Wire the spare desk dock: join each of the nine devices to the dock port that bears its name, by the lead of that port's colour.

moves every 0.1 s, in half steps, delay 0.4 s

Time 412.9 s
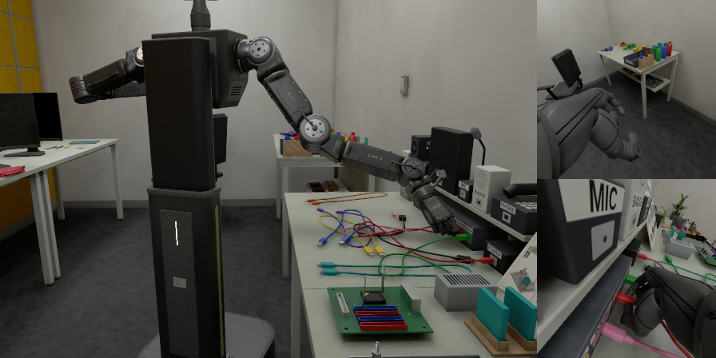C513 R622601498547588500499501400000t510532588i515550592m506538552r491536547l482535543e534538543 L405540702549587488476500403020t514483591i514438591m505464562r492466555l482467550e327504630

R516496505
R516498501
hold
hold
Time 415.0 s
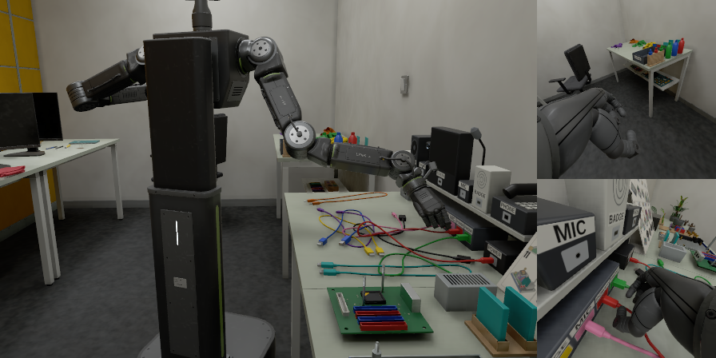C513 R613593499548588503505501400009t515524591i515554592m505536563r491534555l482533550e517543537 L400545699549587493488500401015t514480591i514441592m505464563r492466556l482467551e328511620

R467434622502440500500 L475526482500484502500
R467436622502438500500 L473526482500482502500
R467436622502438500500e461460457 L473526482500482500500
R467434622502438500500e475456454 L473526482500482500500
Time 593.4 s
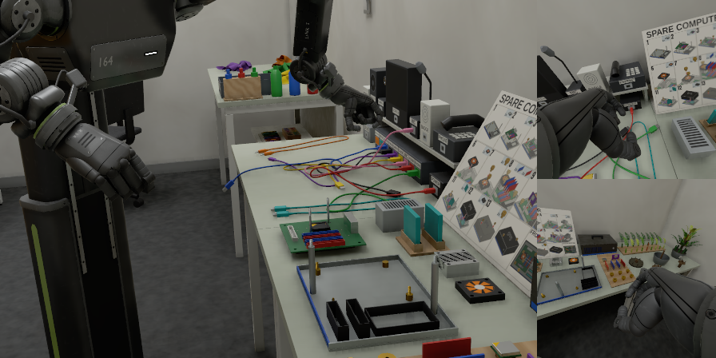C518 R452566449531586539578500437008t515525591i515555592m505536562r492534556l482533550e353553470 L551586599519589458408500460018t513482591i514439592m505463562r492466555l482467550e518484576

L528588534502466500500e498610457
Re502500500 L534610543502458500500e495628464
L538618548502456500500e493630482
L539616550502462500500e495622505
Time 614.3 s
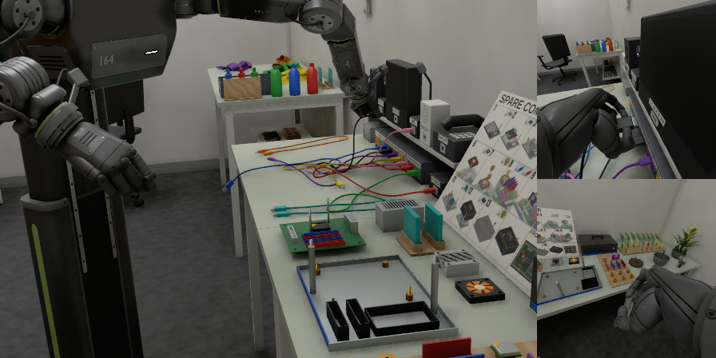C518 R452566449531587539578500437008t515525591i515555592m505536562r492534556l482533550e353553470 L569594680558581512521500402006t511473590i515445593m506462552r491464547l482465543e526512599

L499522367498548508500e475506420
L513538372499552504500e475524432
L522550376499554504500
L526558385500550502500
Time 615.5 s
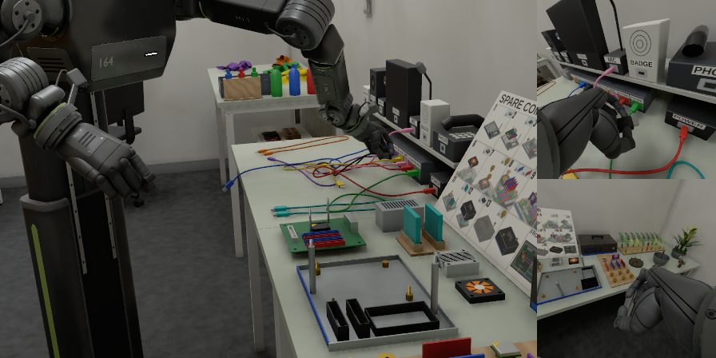C518 R452566449531587539578500437008t515525591i515555592m505536562r492534556l482533550e353553470 L569614621545586475451500413006t511473590i515445593m506462552r491464547l482465543e515524568

L503538496
L500532500
L500522502
hold
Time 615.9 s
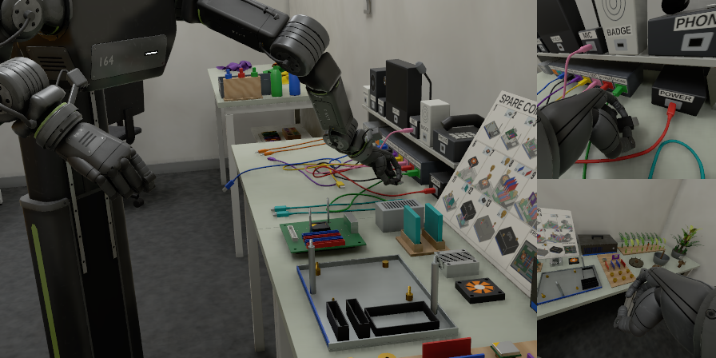C518 R452566449531587539578500437008t515525591i515555592m505536562r492534556l482533550e353553470 L571626617543586472445500416006t511473590i515445593m506462552r491464547l482465543e512535569

hold
hold
hold
hold
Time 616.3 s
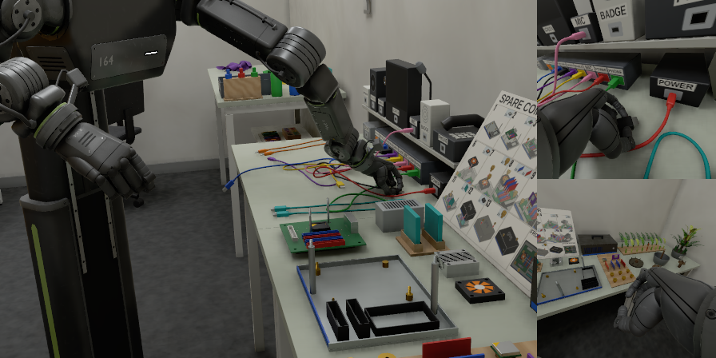C518 R452566449531586539578500437008t515525591i515555592m505536562r492534556l482533550e353553470 L571631616543586472445500417006t511473590i515445593m506462552r491464547l482465543e510539571

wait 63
Lt506479487i505526482m500500501
Lt505488494i503517490m500501504r500501503l500500501
Lt503501500i500503497m500500506r500503505l500501504
Lt503506501i500496498m500501508r500502507l501502507
Lt501506501i499494499
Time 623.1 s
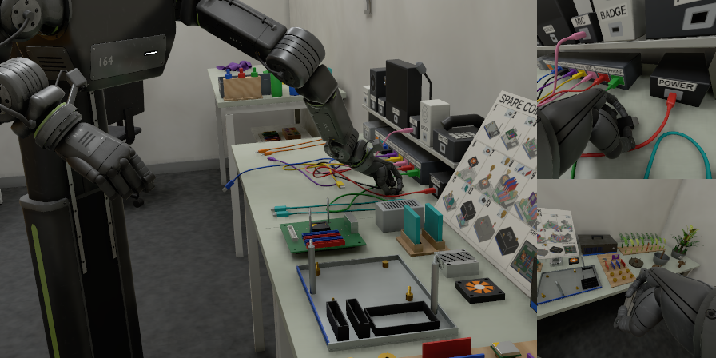C518 R452566449531586539578500437008t515525591i515555592m505536562r492534556l482533550e353553470 L571631616543586472445500417006t511473590i515445593m506462552r491464547l482465543e510539571

Li499494500m500500502r500500503
Lt500502499i500498500m500500503r500500502
Lt500500499
Lt500499499i500501500m499500503
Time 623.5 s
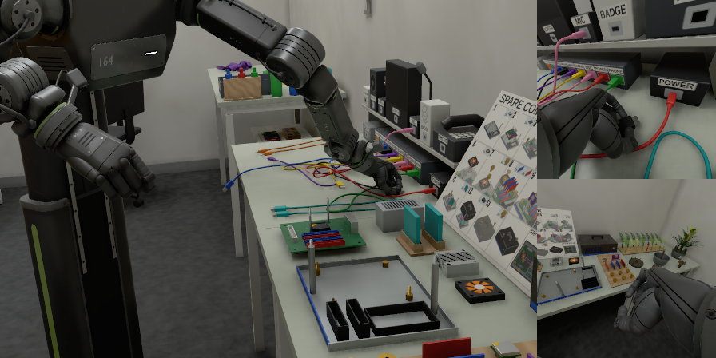C518 R452566449531587539578500437008t515525591i515555592m505536562r492534556l482533550e353553470 L571631617543586472445500417010t514477591i515445591m506464559r491466553l482466548e510539571

Lt500499500m499499503
L497500506500504500500
L491500513501510504500
L484500519505514507500m500499502e511494514
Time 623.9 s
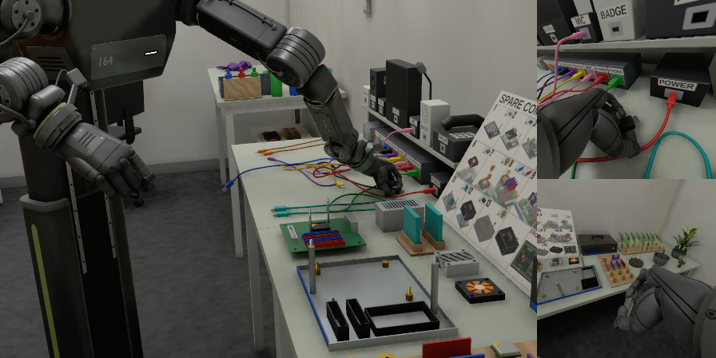C518 R452566449531586539578500437008t515525591i515555592m505536562r492534556l482533550e353553470 L571631617543586472445500416015t514480590i514441591m506464561r491466555l482467550e510539571

L477500524506516509500
L477500524506516509500m501500500
L477500522506514509500m500500499
L482502517505510507500
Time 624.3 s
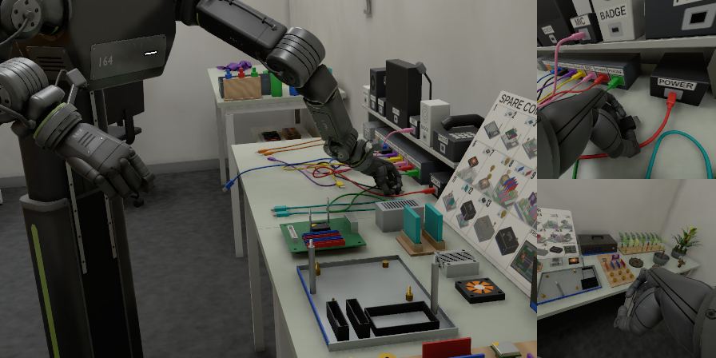C518 R452566449531586539578500437008t515525591i515555592m505536562r492534556l482533550e353553470 L570631617541587471442500418014t514480590i514441591m505463563r491466555l482467550e511539572

L489502512m500500499
hold
hold
hold
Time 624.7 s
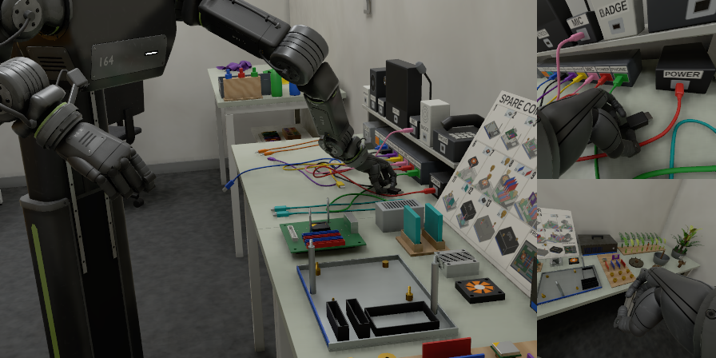C518 R452566449531587539578500437008t515525591i515555592m505536562r492534556l482533550e353553470 L566631621533590471435500424014t514479590i514441591m505463563r491466555l482467550e512538574

hold
hold
hold
Lr501500500
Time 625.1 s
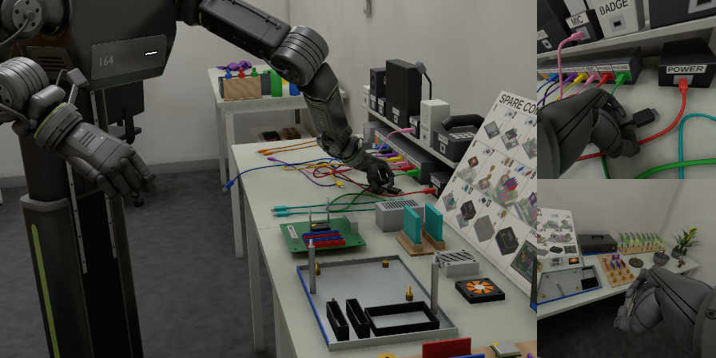C518 R452566449531587539578500437008t515525591i515555592m505536562r492534556l482533550e353553470 L566631622531591472434500425014t514479590i514441591m505463563r492466556l482467550e512539574

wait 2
L502500498t500495500i500505500
L505500495r499500500
Li501505500
Li501505500
Li501505500
L500498500t500499500i500505500
L500488502t500498500i500505500
L500476502t500497500i500505500
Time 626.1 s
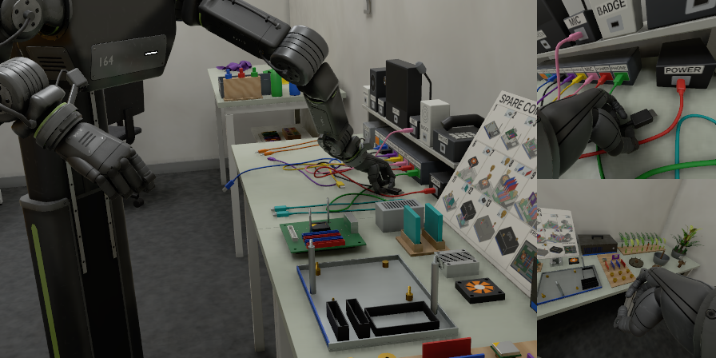C518 R452566449531587539578500437008t515525591i515555592m505536562r492534556l482533550e353553470 L566631621531591472434500425006t514474591i515448592m505463563r491466555l482467550e512539574

L497462504498498498500t501497500i501505500
L497456504t501496500i501505500
L495454503497498495500t500496500i500505499e512462490
L495458503497498495500t500496500i501505499
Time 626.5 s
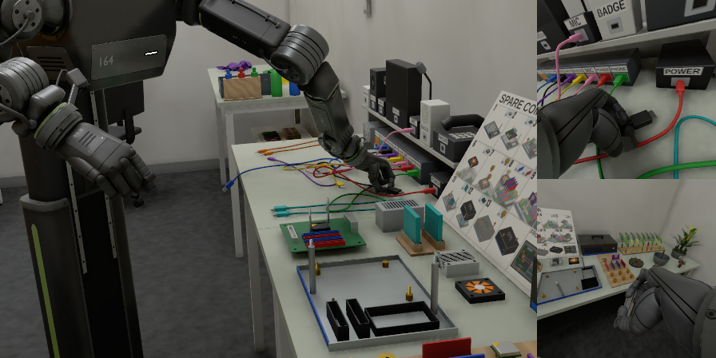C518 R452566449531587539578500437008t515525591i515555592m505536562r492534556l482533550e353553470 L566630621532591472434500425002t514473591i515453592m505463563r491466555l482467550e513537573

L497472504t500496500i500500499
L498486502t500495500i500499500
Lt500499499i500500499
Lt500498498i500503498m500500498r500500499l500500499
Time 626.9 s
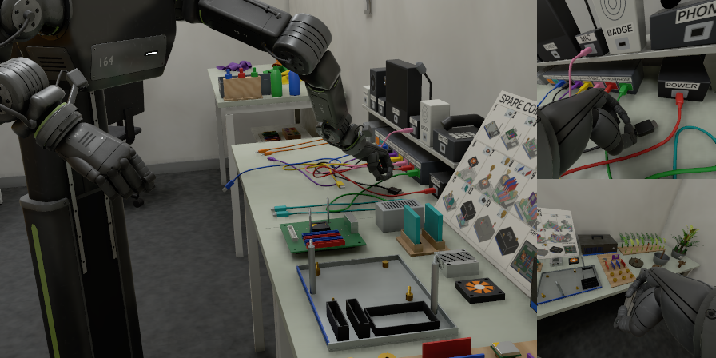C518 R452566449531587539578500437008t515525591i515555592m505536562r492534556l482533550e353553470 L566622622534589471435500424000t515469591i516459592m505463563r491466555l482467550e514531571

L500500502m500500497r500500498l500500498
L500502502m500500498
L500518502502502502500t500500499i500500499
L500534500503504505500t500503500i499495500m500500501r500500501l500500501
L500542500505506507500t500504500i499492500m500500502
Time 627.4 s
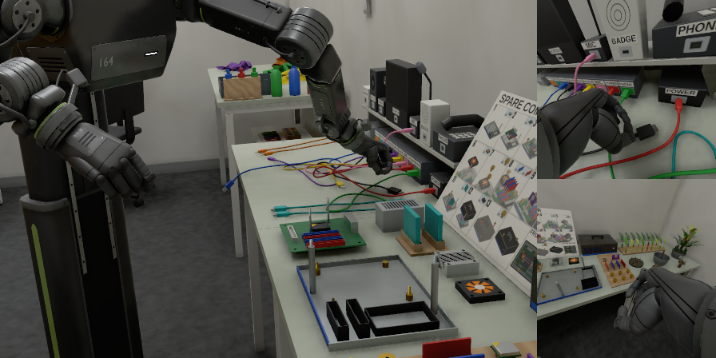C518 R452566449531587539578500437008t515525591i515555592m505536562r492534556l482533550e353553470 L566620622535589470435500424000t514467590i516458591m505463561r491466555l482467549e515530571

L500542500507504507500i499493501
L502538498t500503500r500500501l500500501
L502532498504502503500
Li500499500
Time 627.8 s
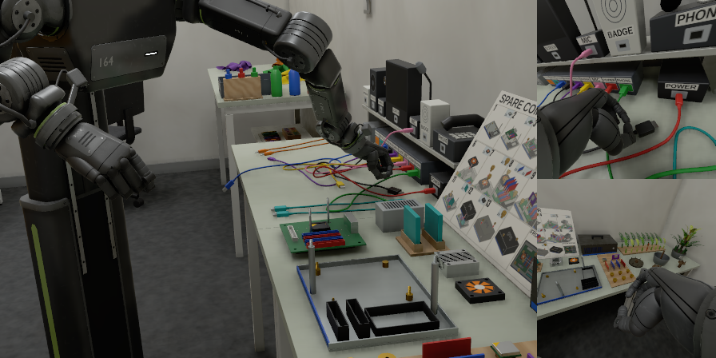C518 R452566449531587539578500437008t515525591i515555592m505536562r492534556l482533550e353553470 L566625622532590471433500425000t514469590i516454591m505463561r491467554l482467549e514534572

L500506500
hold
hold
hold
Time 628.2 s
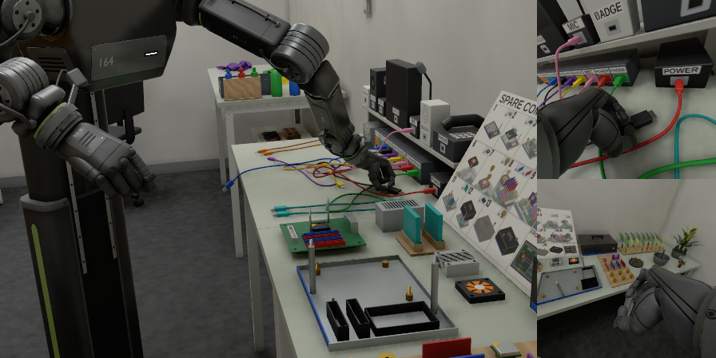C518 R452566449531587539578500437008t515525591i515555592m505536562r492534556l482533550e353553470 L566631621529592473432500426003t514472590i515450592m505463562r491467555l482467550e512538573

L500502502t500495500i500505500
hold
L502502502t500495500i500505500
Lt500501500i500503500
Lt501494497i501507496m500500499r500500499
L498498502t502486491i503514490m500500497r500500498l501500498
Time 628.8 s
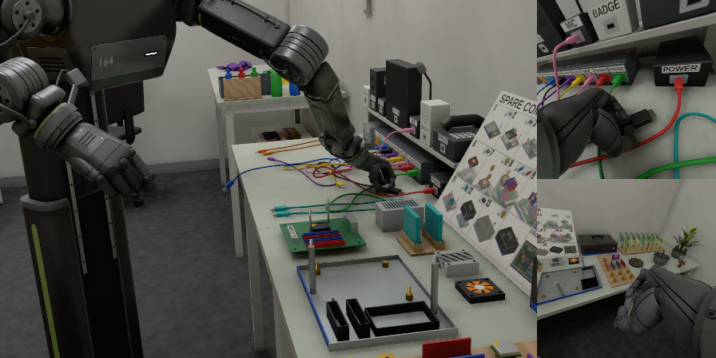C518 R452566449531587539578500437008t515525591i515555592m505536562r492534556l482533550e353553470 L567631621529592473432500427000t514470590i515451592m505463562r491467555l482467550e512539573

L498488502t503480487i504518486r500500497
L498476502m500500497
L498462502496498497500m500500497r500500498l500500498e512466492
L498452502495496495500r500500498e514460492
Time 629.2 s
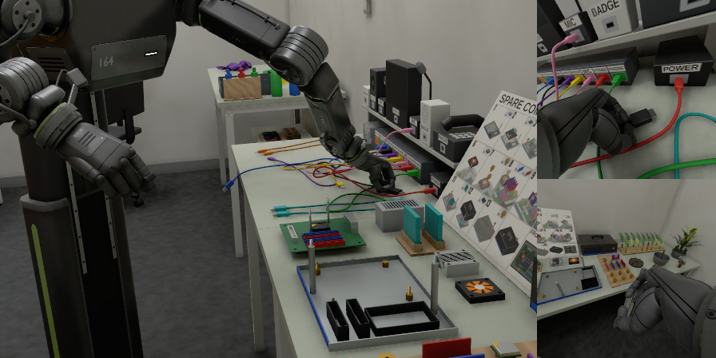C518 R452566449531587539578500437008t515525591i515555592m505536562r492534556l482533550e353553470 L567632621529592473432500426000t514468590i516454592m505463562r491467555l482467550e512539573

L495452503493494493500t504483489m500500497r500500498l500500498e512462492
L495460503493494493500t504486492i503514491r500500498
L497474504t503490495i502510494m500500498r500500498l501499498
Lt502493497i501508496m500500498r500499498
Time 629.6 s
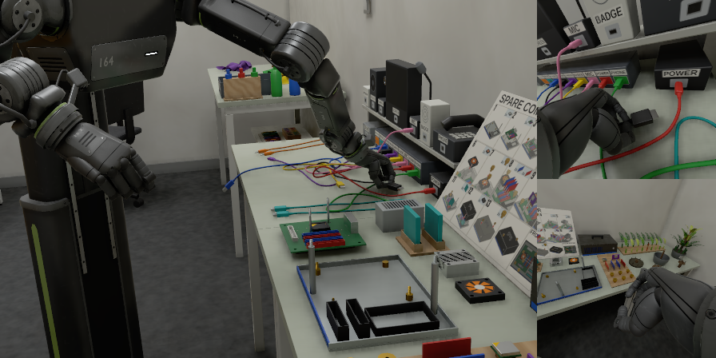C518 R452566449531587539578500437008t515525591i515555592m505536562r492534556l482533550e353553470 L567626621531591472433500426000t514465588i516457590m506463557r492467552l482467547e514534572

Lt503490495i502510494m500500498r500499498l500499498
Lt503488493i502512492m500499498
Lt503485491i502514490r500499499
Lt504484489i503515488r500499499
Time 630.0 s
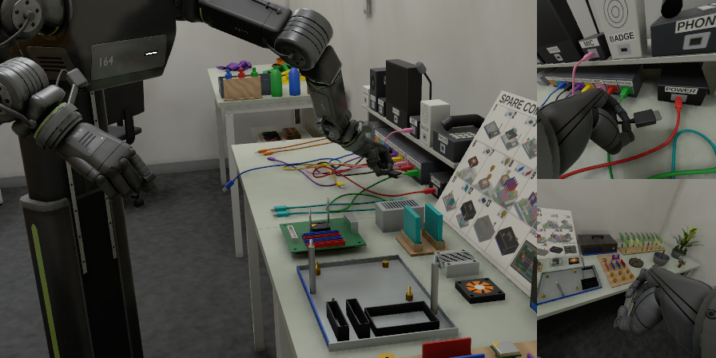C518 R452566449531586539578500437008t515525591i515555592m505536562r492534556l482533550e353553470 L566620622534589471435500424000t514466589i516457591m506463555r492467549l482466545e515530571

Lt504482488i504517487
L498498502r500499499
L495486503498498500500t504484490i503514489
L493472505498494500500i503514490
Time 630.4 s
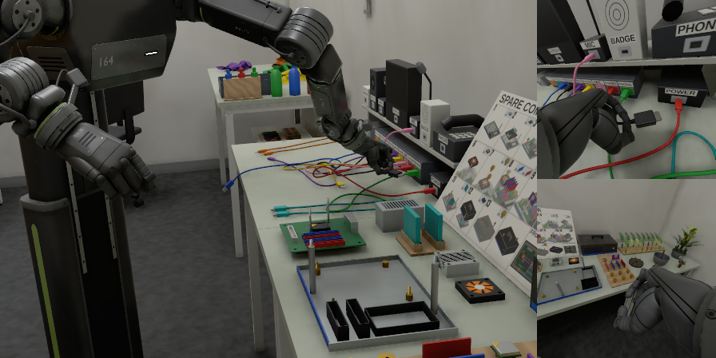C518 R452566449531587539578500437008t515525591i515555592m505536562r492534556l482533550e353553470 L566620622534589471435500424000t514465589i516457591m506462553r492466548l482465543e515530571

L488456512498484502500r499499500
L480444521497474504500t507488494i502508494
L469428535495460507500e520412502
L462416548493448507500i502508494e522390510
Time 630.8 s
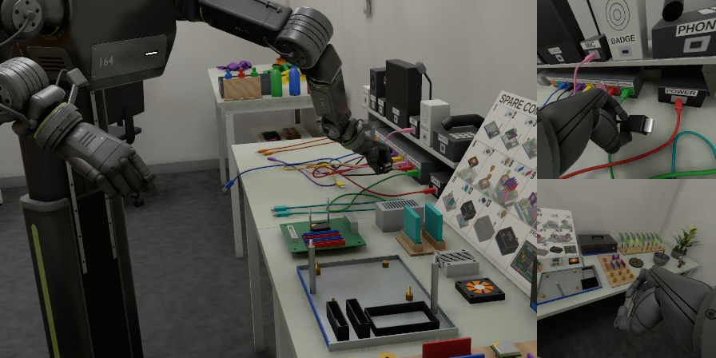C518 R452566449531587539578500437008t515525591i515555592m505536562r492534556l482533550e353553470 L566619622534589470436500424000t510461587i517464587m506462553r492465547l482465543e515528570

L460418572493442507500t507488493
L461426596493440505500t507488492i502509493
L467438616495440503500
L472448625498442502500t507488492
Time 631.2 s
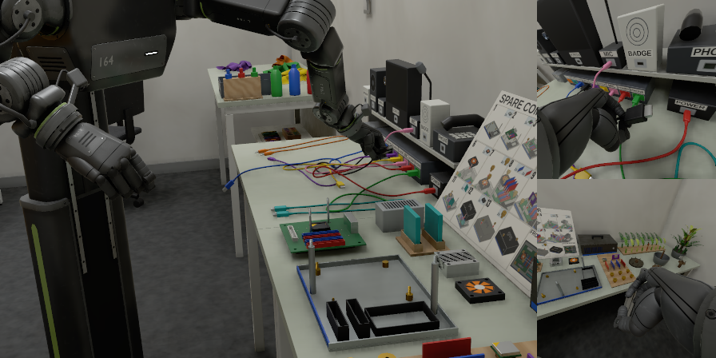C518 R452566449531586539578500437008t515525591i515555592m505536562r492534556l482533550e353553470 L562608626537589475451496413000t510459587i518465587m506462552r491464547l482465543e518514570

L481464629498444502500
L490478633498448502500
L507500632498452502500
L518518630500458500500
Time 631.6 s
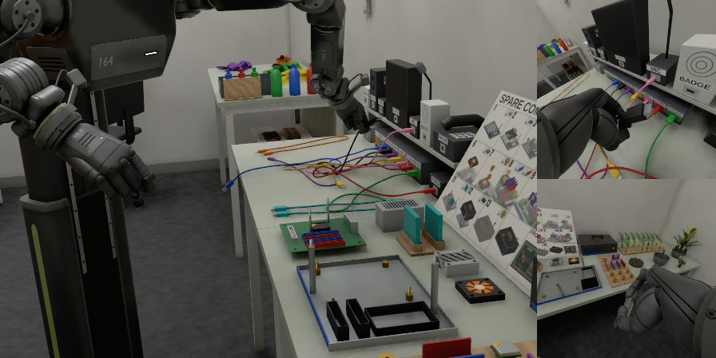C518 R452566449531586539578500437008t515525591i515555592m505536562r492534556l482533550e353553470 L556594646543589488490492401000t510458587i518466587m506462552r491464547l482465543e523499581

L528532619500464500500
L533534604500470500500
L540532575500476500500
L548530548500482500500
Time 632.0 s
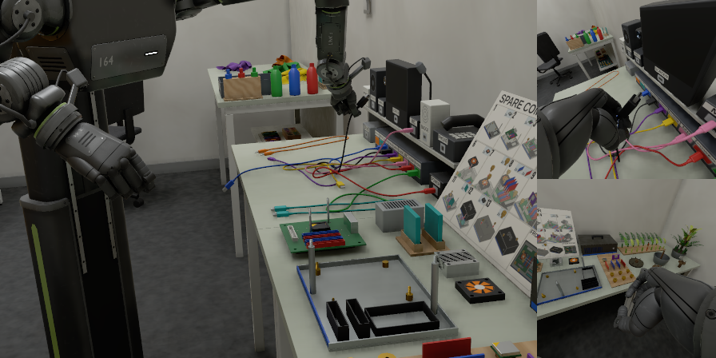C518 R452566449531586539578500437008t515525591i515555592m505536562r492534556l482533550e353553470 L555593667544590498517490402000t510458587i518466587m506462552r491464547l482465543e526496601

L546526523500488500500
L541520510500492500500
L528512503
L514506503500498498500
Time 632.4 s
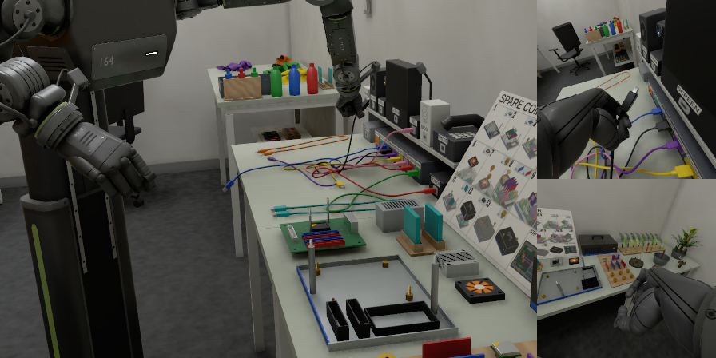C518 R452566450531587539578500437008t515525591i515555592m505536562r492534556l482533550e353553470 L562599685543590506535490407000t510458587i518466587m506462552r491464547l482465543e526505616

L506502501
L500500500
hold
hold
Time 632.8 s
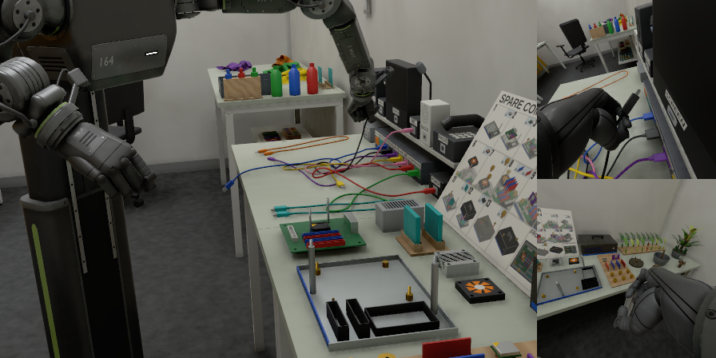C518 R452566449531587539578500437008t515525591i515555592m505536562r492534556l482533550e353553470 L569603687542590508539490409000t510458587i518466587m506462552r491464547l482465543e525510620

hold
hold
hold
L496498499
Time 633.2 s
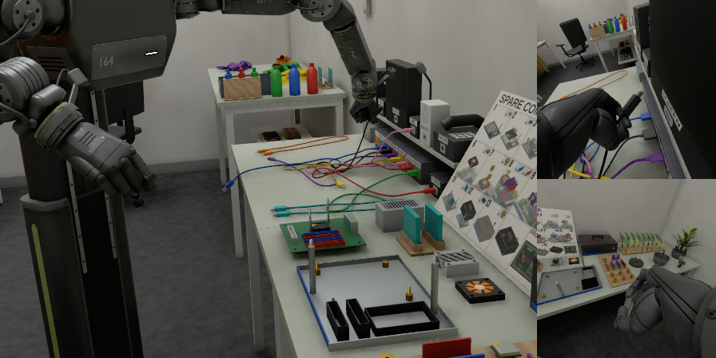C518 R452566449531587539578500437008t515525591i515555592m505536562r492534556l482533550e353553470 L569603687543590508540490409000t510458587i518466587m506462552r491464547l482465543e525510619

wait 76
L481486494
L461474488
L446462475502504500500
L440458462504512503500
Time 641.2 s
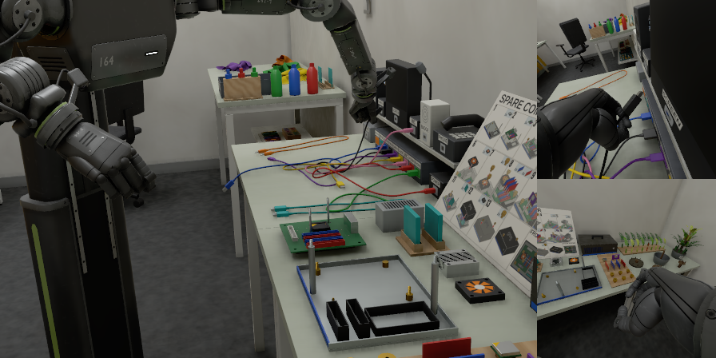C518 R452566449531587539578500437008t515525591i515555592m505536562r492534556l482533550e353553470 L569603687543590508540490409000t510458587i518466587m506462552r491464547l482465543e525510619

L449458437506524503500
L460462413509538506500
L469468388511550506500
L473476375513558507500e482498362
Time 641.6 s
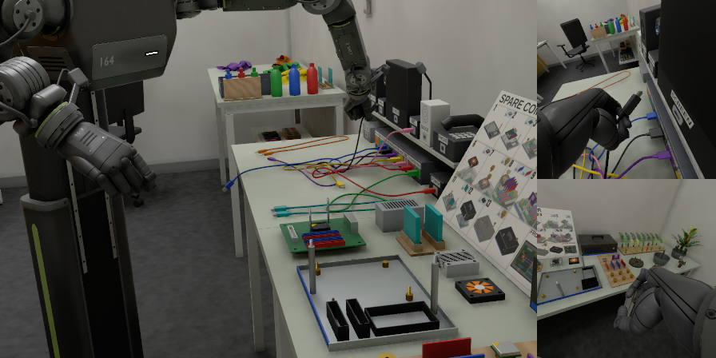C518 R452566449531587539578500437008t515525591i515555592m505536562r492534556l482533550e353553470 L563599684543590508538490408000t510458587i518466587m506462552r491464547l482465543e526503612

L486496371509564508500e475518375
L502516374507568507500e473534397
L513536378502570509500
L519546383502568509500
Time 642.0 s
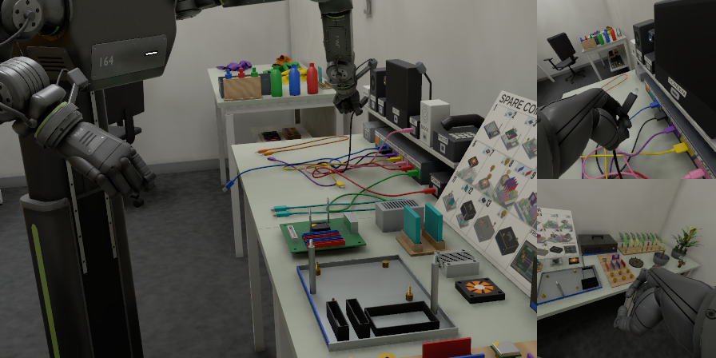C518 R452566449531587539578500437008t515525591i515555592m505536562r492534556l482533550e353553470 L556592668542591503514496401000t510458587i518466587m506462552r491464547l482465543e525499591

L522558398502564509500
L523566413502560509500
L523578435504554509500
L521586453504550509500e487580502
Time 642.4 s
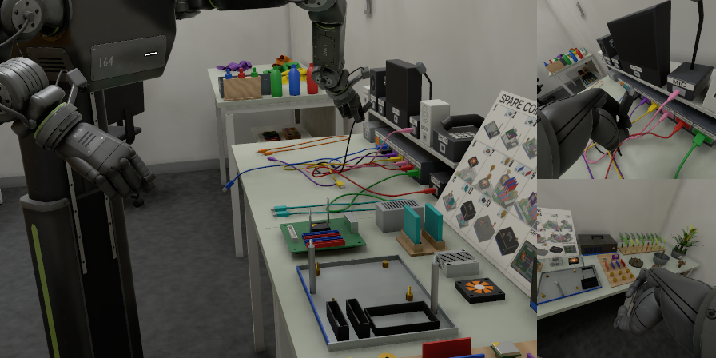C518 R452566449531587539578500437008t515525591i515555592m505536562r492534556l482533550e353553470 L557596642535593489468501405000t510458587i518466587m506462552r491464547l482465543e520506573

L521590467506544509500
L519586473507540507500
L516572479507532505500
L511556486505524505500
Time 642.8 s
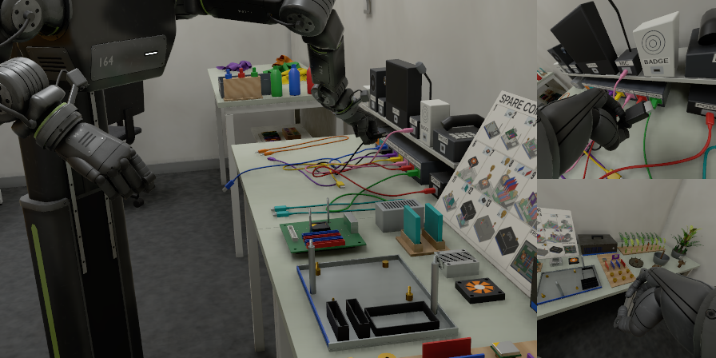C518 R452566449531587539578500437008t515525591i515555592m505536562r492534556l482533550e353553470 L560608629525595482440501420000t510458587i518466587m506462552r491464547l482465543e516519568

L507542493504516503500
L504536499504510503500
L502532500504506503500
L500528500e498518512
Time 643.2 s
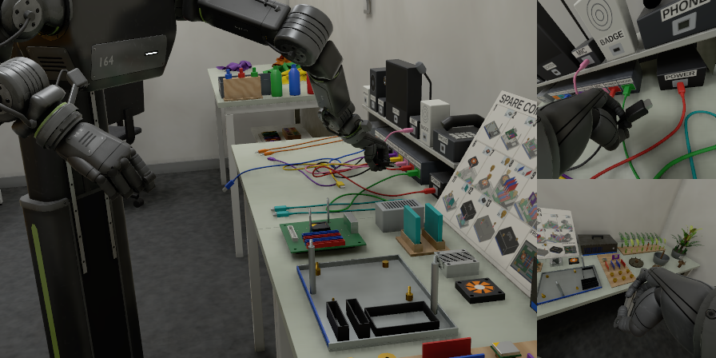C518 R452566449531587539578500437008t515525591i515555592m505536562r492534556l482533550e353553470 L564624623515597481422500437000t510458587i518466587m506462552r491464547l482465543e513532570

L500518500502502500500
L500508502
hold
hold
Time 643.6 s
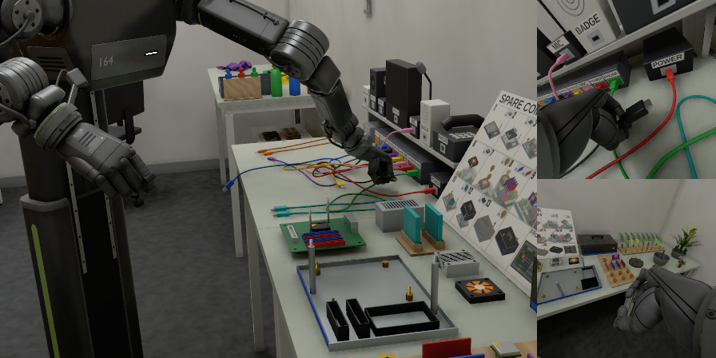C518 R452566449531587539578500437008t515525591i515555592m505536562r492534556l482533550e353553470 L564629623512598482419500441000t510458587i518466587m506462552r491464547l482465543e512537572

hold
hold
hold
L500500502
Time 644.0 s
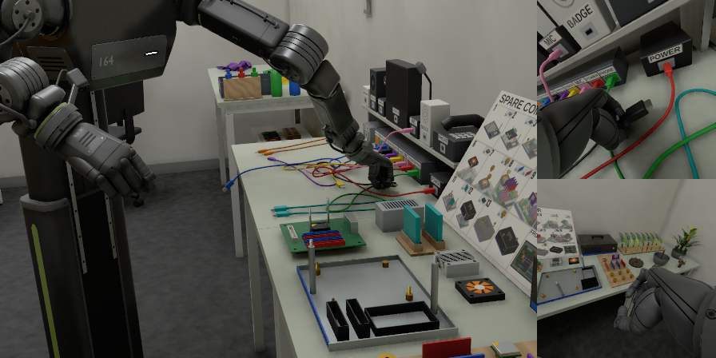C518 R452566449531587539578500437008t515525591i515555592m505536562r492534556l482533550e353553470 L564631622512598483419500442000t510458587i518466587m506462552r491464547l482465543e512538573

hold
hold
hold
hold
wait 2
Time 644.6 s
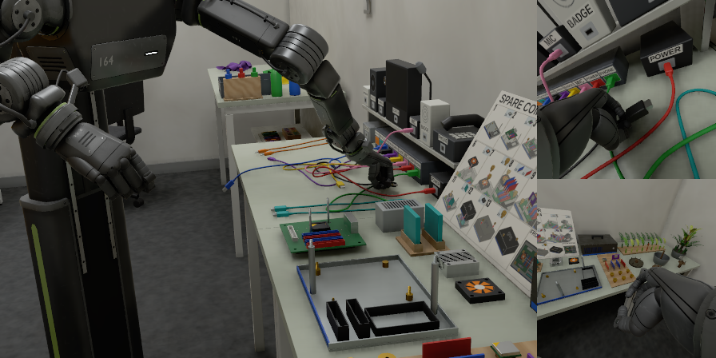C518 R452566449531587539578500437008t515525591i515555592m505536562r492534556l482533550e353553470 L564631623512598483419500442000t510458587i518466587m506462552r491464547l482465543e512538573

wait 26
Lt507491494i502506495m500500501
Lt505502501i499495501m500500503r500500501l500500501
Lt504516504i497480505m500502506r500501504l501501505
Lt502523504i496475505m500501508r500502504l500501504
Lt504521504i497478504m499501507r500501503l500501502
Lt503514502i499487501m499500506r500500502l500500501
Lt502505499i499494499r500500502l500500501
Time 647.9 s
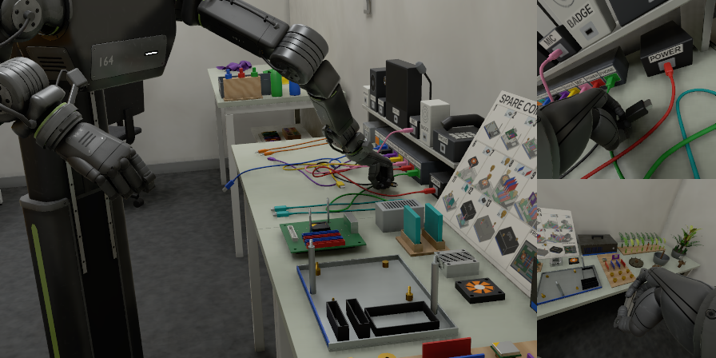C518 R452566449531587539578500437008t515525591i515555592m505536562r492534556l482533550e353553470 L564631623512598483419500442000t509459588i517464587m506462554r491464548l482465544e512538573

Li499496499m500499503
Lm500499501r500500502l500500501
Ll501500501
Li500502500m500500499
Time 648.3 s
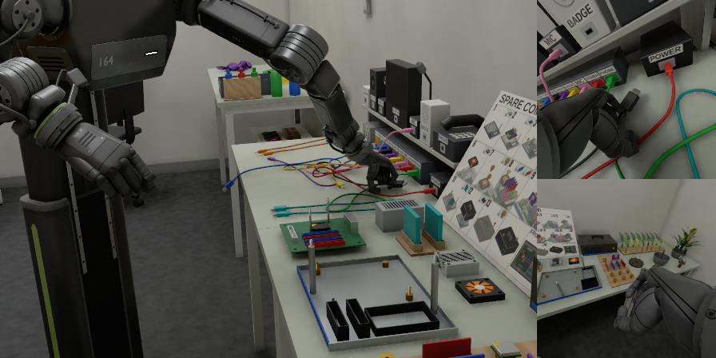C518 R452566449531587539578500437008t515525591i515555592m505536562r492534556l482533550e353553470 L564631623512598483419500442017t513481592i514439592m505464563r491465552l482467547e512538573

Lm500500498r500500501l501500501
Li500503500
Lr500501501
Ll500501501
